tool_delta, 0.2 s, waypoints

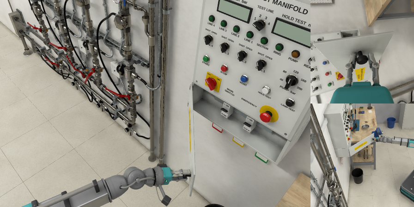R 116 881 530, 94 26 21, -25 97 -5, 27. Camera 2020, 0 70 72, 100 0 0

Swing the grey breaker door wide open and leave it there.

R479514454499510503474
